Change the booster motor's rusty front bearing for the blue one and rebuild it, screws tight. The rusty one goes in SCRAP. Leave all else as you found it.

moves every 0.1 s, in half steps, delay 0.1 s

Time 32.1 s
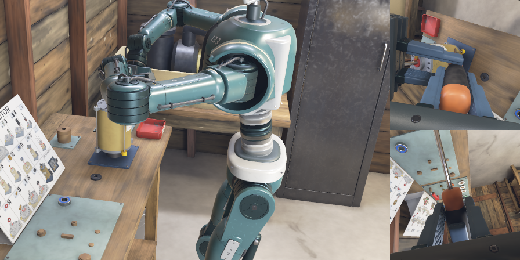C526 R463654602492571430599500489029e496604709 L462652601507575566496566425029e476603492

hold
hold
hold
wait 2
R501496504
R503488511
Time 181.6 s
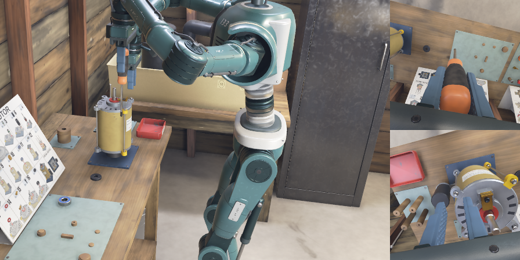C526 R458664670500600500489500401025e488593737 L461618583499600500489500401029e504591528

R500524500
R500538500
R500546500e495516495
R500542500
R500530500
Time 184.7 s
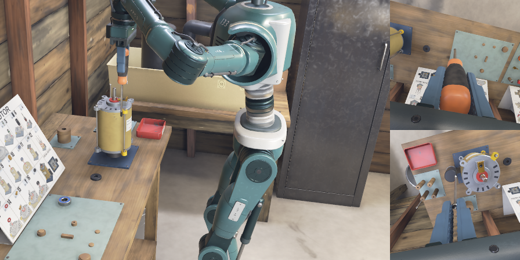C526 R452622680500600500490500401007e495576740 L461618583499600500489500401029e504591528

R438500595
R438502593500500500500
R439504591
R446526580
R456552567
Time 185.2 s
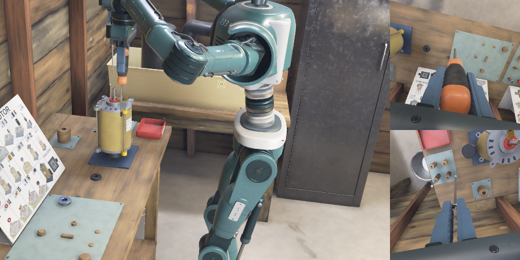C526 R435622705500600499489499401007e496579745 L461618583499600500489500401029e504590528

R475584539e497534512
R490602512e500538515
R500604500e497540512
R500594500
R501568498
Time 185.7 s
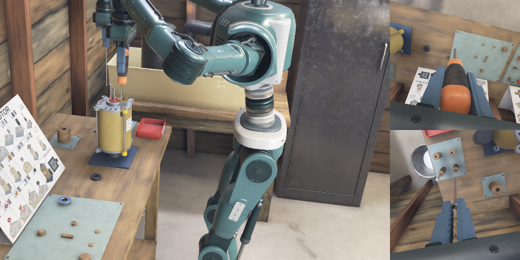C526 R429644714500600500489500401007e495589748 L461618583499600500490500401029e504591528

R500544500
R500520500
hold
hold
hold
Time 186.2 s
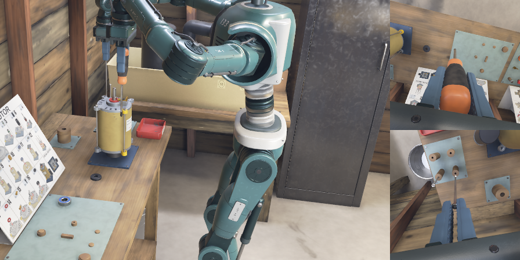C526 R429654714500600500489500401007e494594749 L461618583499600500489500401029e504591528

R500510500
R500520500
R500530500
R498532499
R500530500
R500524500
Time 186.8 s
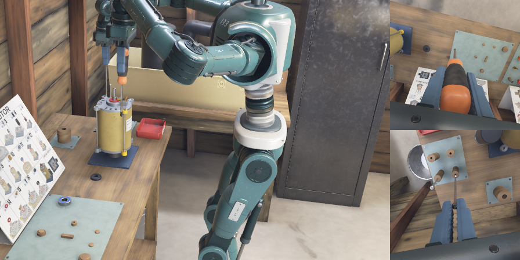C526 R428660714500600500489500401007e494597749 L461618583499600500489500401029e504591528

R500516500
R500514500
hold
hold
hold
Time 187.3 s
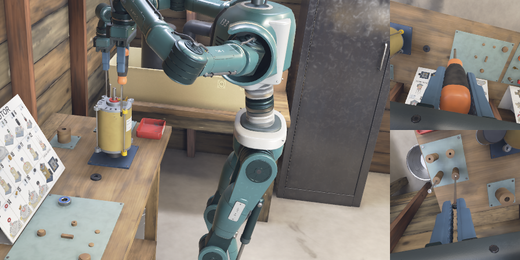C526 R428664714500600500489500401007e494599749 L461618583499600500489500401029e504591528

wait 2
R500510500
R501526498
R502550499e499514498
R500568500
R500574500
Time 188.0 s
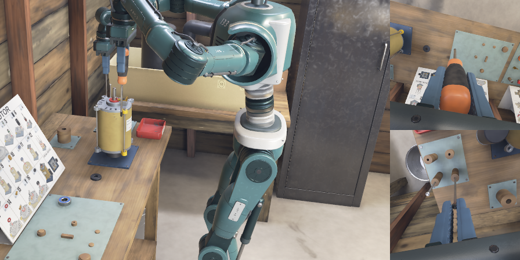C526 R429669714500600500489500401007e493601748 L461618583499600500489500401029e504590528

R500568500
R500550500
R500532500
R500516500
hold
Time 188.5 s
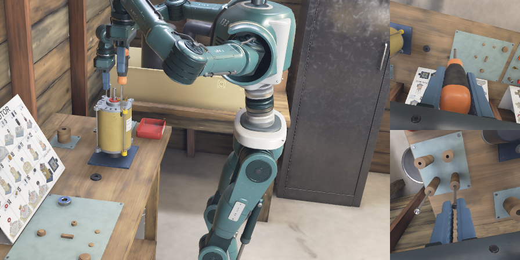C526 R429685714500600500489500401007e492608746 L461618583499600500489500401029e504590528

hold
hold
R502498501500500500518
hold
R500500500
hold
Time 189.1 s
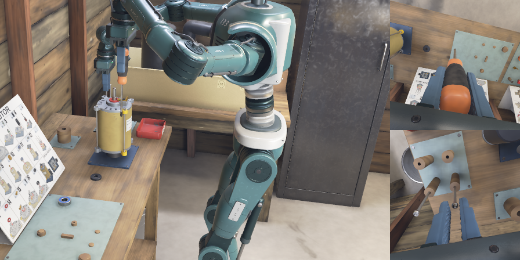C526 R429685714500600500489500401019e492609746 L461618583499600500489500401029e504590528

hold
hold
R500492500
R500480500
R500456500
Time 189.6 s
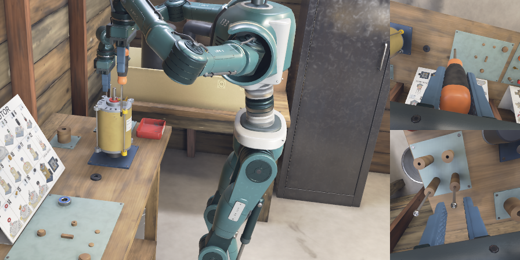C526 R429685714500600500489500401025e492609746 L461618583499600500489500401029e504590528

R500430500e504460509
R500406500
R501394498
R507400483
R516412457
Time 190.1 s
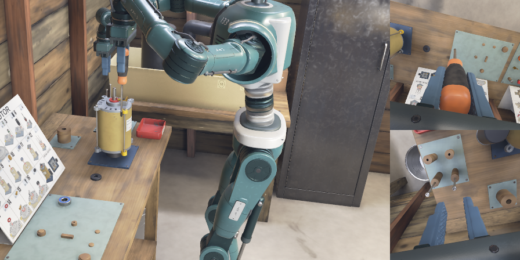C526 R429665713500600500489500401025e494599749 L461618583499600500489500401029e504590527

R526438430e495460482
R534470410
R540492397
R540500395500500500500 L500498500
R540502397
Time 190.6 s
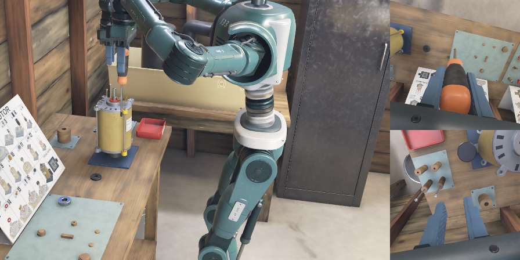C526 R436652695500600500489500401025e492591744 L461618583499600500490500401029e504591528

R540502395e477490450
R540500395e476488443
R540500395e478492440
R538502396e477498433
R540504397e480498430
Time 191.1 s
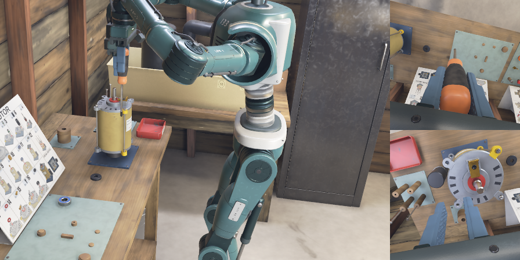C526 R447652667500600500489500401025e486589730 L461618583499600500490500401029e504590528

R535520406
R526546428
R517556455
R507546481
R503528497
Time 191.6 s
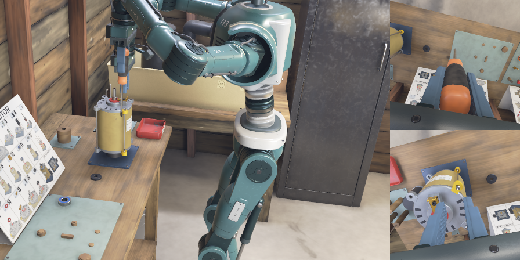C526 R455660646500600500489500401025e482593715 L461618582499600500489500401029e504591528

R500514500
R500504500
hold
hold
R500510500
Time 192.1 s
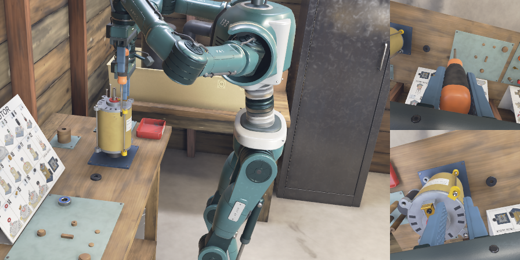C526 R456664646500600500489500401025e482595714 L461618583499600500489500401029e504591528

R501522502
R501538502
R499544502e499516498
R500542500
R500530500
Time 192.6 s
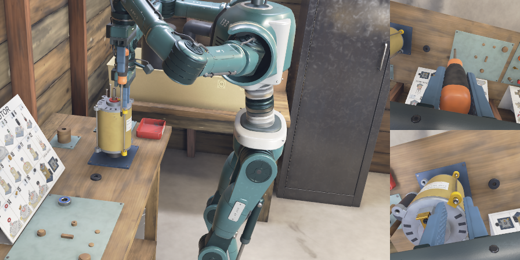C526 R456672646501600500489500401025e481598714 L461618583499600500489500401029e504591528

R500516500
hold
hold
R500500500500500500475
hold
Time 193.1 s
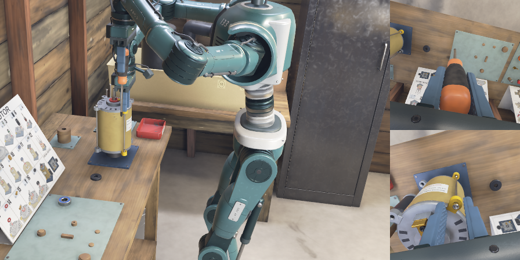C526 R456675646500600500489500401025e481600713 L461618583499600500489500401029e504591528

hold
hold
hold
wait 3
R500488500
R500474500
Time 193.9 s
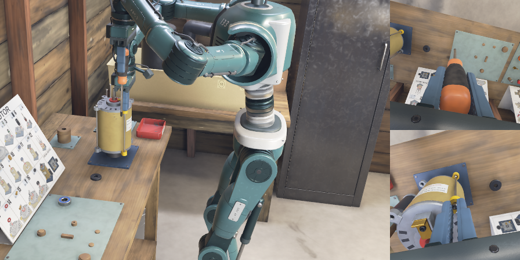C526 R456675646500600500489500401008e481600713 L461618583499600500490500401029e504591528

R500454500
R500438500
R500416500
R501402498e509444505
R501394498
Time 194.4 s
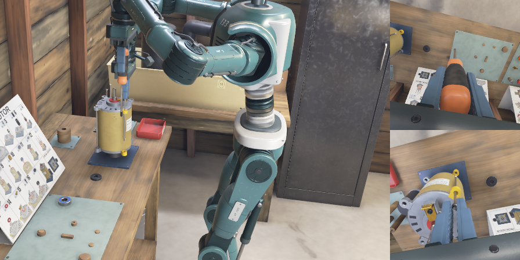C526 R456661646500600500489500401008e482594715 L461618583499600500489500401029e504591528

R500392500
R500392500
R501394504
R498406522e518452511
R495422546
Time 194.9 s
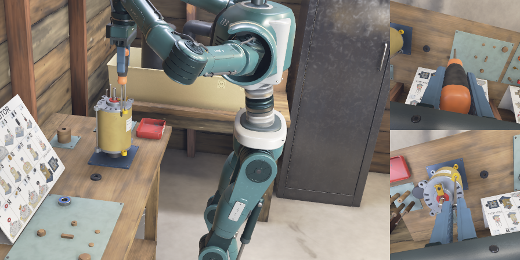C526 R456633646500600500490500401008e485580715 L461618583499600500489500401029e504590528

R491454576
R487482598
R487498606
R486500608
R488500609e533506576
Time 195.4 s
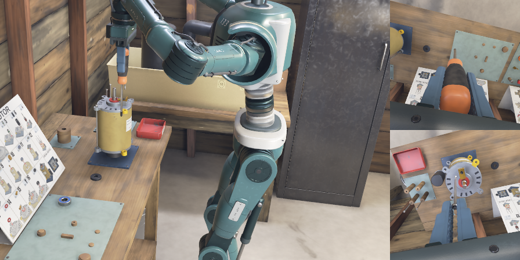C526 R453622666500600500489500401008e490576731 L461618583499600500489500401029e504590528

R488500609e536506570
R487500606e536510564
R487500606e535514560
R487500606e537512554
R489500607e538512550
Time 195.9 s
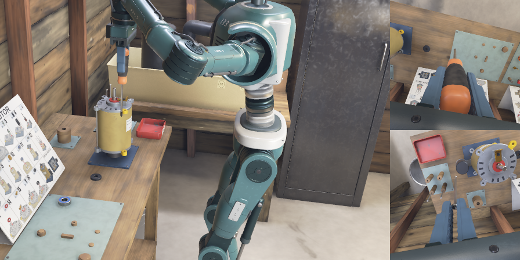C526 R449622695500600500490500401008e499579749 L461618583499600500489500401029e504590528

R489500607e537514546
R488506603e531514538
R490532587
R492562566
R496588536
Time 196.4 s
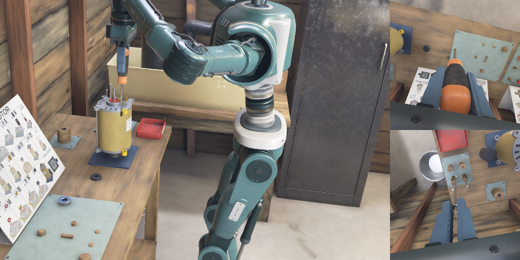C526 R446624721499600500489500401008e508583761 L461618583499600500489500401029e504591528

R499600512
R500600500500500500500e500534508
R501588498
R501562498
R500540500
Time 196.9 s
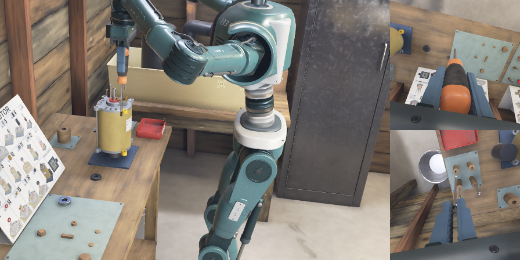C526 R445649726500600500489500401008e509593765 L461618583499600500489500401029e504590528

R500518500
R500506500
hold
hold
R500510500
R500520500
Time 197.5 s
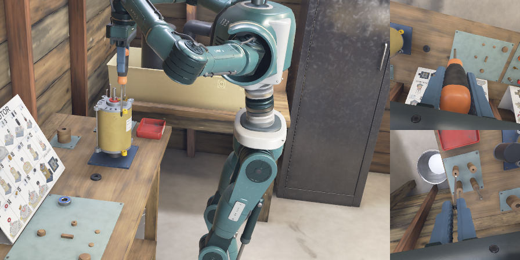C526 R445654726500600500489500401008e509596765 L461618583499600500489500401029e504590528

R500528500
R498530499
R500530500
R499524502
R499518502
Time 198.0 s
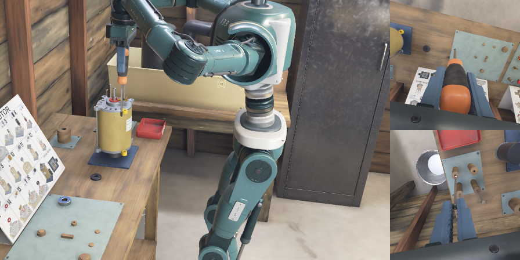C526 R445661726500600500489500401008e508599765 L461618583499600500490500401029e504590528

R500514500
R501508498
hold
R500500500
hold
R500502500
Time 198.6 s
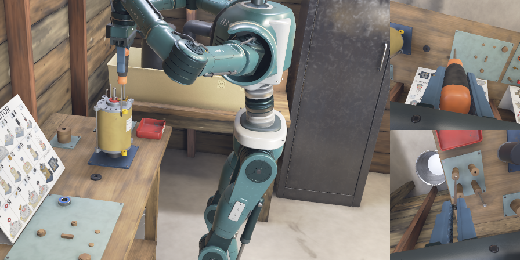C526 R445664726500600500489500401008e508600765 L461618583499600500489500401029e504590528

R500510500
R502524501
R502548501e495514496
R502568501e493522496
R500572500e491524493
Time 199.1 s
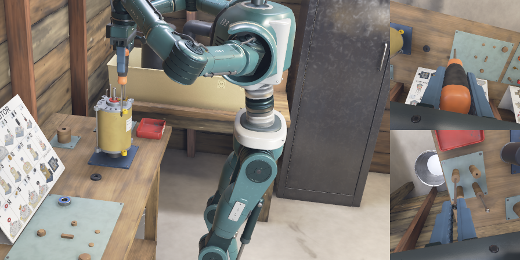C526 R445671726500600500489500401008e508602765 L461618583499600500489500401029e504591528

R500566500
R500550500
R500532500
R501516498
hold
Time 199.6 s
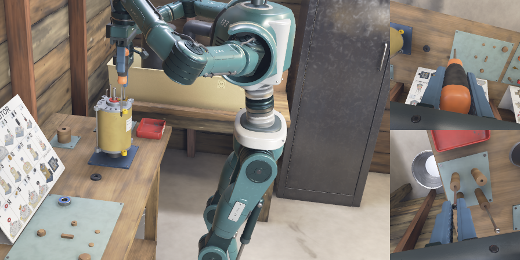C526 R445685726500600500489500401008e506607763 L461618583499600500489500401029e504591528

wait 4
R500498500
hold
hold
hold
R500500500500500500517
hold
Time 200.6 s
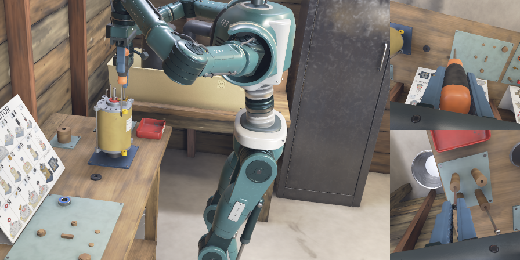C526 R445685726500600500489500401008e506608763 L461618583499600500489500401029e504591528

hold
hold
hold
hold
R500494500
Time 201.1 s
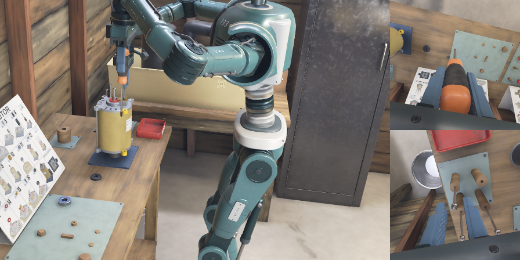C526 R445685726500600500489500401025e506608763 L461618583499600500489500401029e504591528

R500482500
R500460500
R500434500
R498412499
R500400500
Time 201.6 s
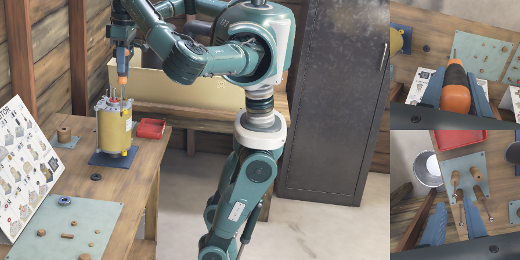C526 R445675726499600500489500401025e507605764 L461618583499600500489500401029e504591528

R497400487e501458498
R493408467e486454484
R488432438
R483464414
R481486399
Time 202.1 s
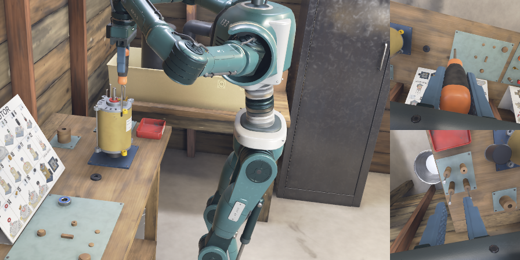C526 R444653717499600500489500401025e505595762 L461618583499600500490500401029e504591528

R480498395
R480502395e449494431
R480502395
R479500396
R480500395
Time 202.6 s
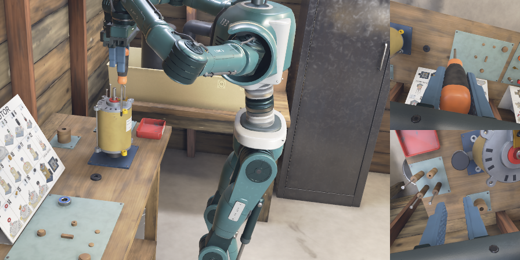C526 R439652689500600500489500401025e492593744 L461618583499600500489500401029e504590528

R478500394
R480500395e470496408
R479502396
R479504396
R482522410499500502500
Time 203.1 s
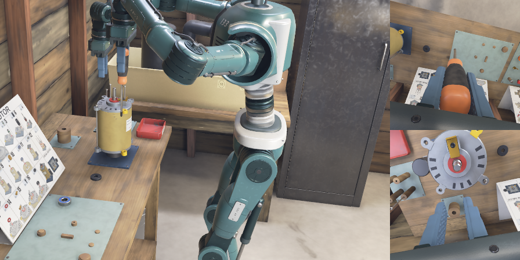C526 R433652661501600500489500401025e483594720 L461618583499600500489500401029e504591528

R488546432
R492556460
R496546484
R499526498
R500510500
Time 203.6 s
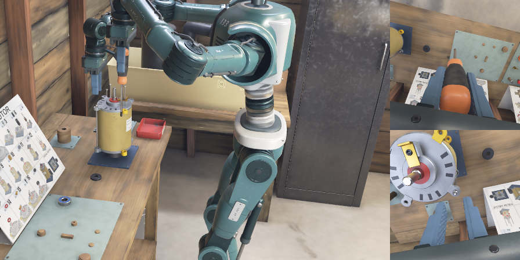C526 R431663648500600500489500401025e481601704 L461618583499600500489500401029e504591528

hold
hold
R500512500
R499524502
R499540502e499516498
R498546501e500520494
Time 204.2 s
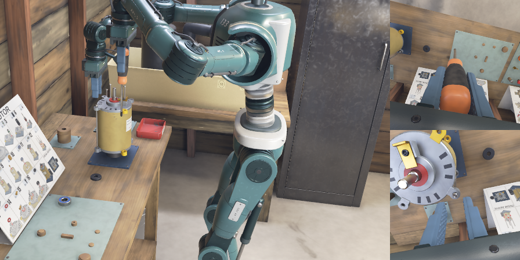C526 R431666648500600500489500401025e481603704 L461618583499600500489500401029e504591528

R500542500e500516494
R500532500e501518496
R500516500e502508501
hold
hold
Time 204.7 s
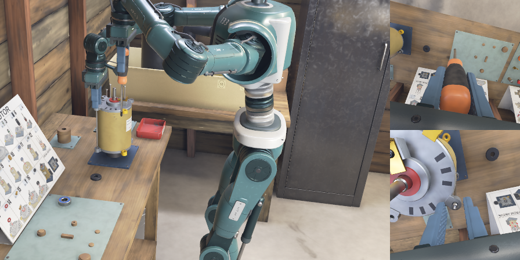C526 R431675648500600500489500401025e481607703 L461618583499600500489500401029e504590527

R500498500500500500475
hold
R500500500
hold
hold
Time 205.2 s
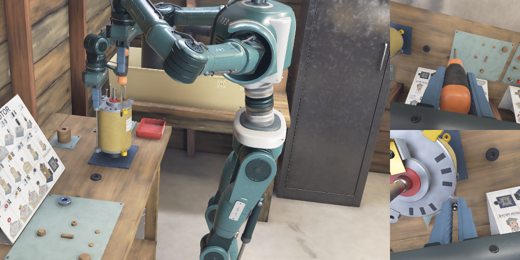C526 R431675648500600500489500401008e481607703 L461618583499600500489500401029e504590527

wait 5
R500502500
hold
hold
R500490500
R500476500
R500452500
R500432500
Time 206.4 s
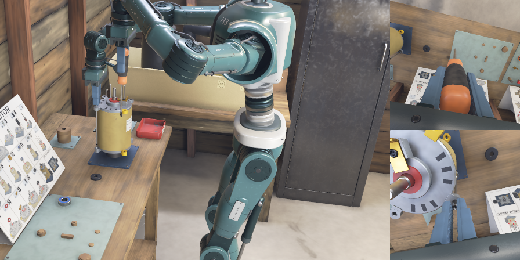C526 R431672648500600500489500401008e481606703 L461618583499600500489500401029e504590527

R500408500
R500394500e504440501
R500386500
R500386500
R500388500
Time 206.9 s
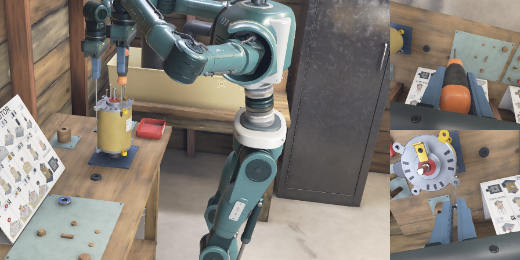C526 R431646649500600500489500401008e481593704 L461618583499600500490500401029e504590527

R503392505
R507412533
R513436566e510460559
R518466592
R522488606
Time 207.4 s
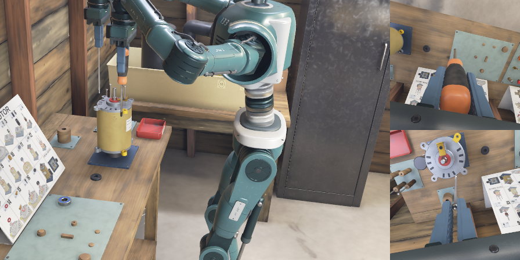C526 R433623658499600500489500401008e484581708 L461618583499600500489500401029e504590527

R523500610
R523502610e528502599
R523502610501500498500e536500593
R525500611
R525500611
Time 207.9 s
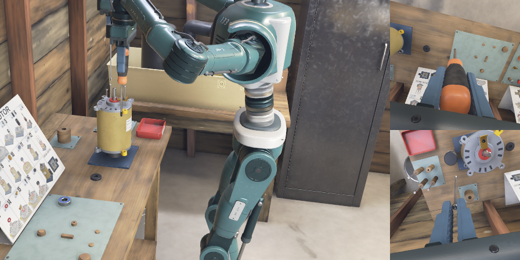C526 R438622687499600500489500401008e490580736 L461618583499600500489500401029e504590527

R523504608
R518524597
R515550579
R510582544e523534538
R504602516e507536519
